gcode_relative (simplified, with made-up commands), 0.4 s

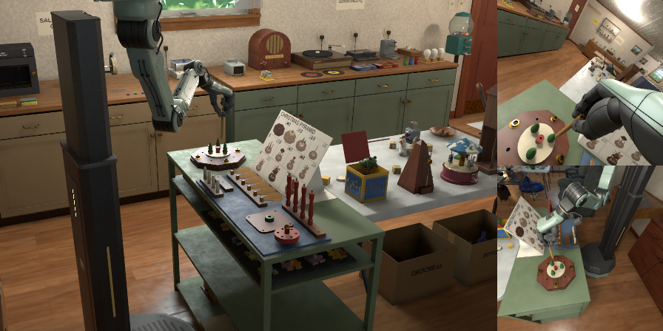R 589 406 1046, 10 4 -99, 100 -1 10, 0, tips 20 47 148, 31 68 150, 8 62 149, -14 52 67. Base. Camera -529 -1707 1772, 47 79 -38, 86 -51 1

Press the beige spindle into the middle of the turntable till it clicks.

G91 G1 X-3.9 Y30.5 Z-37.9
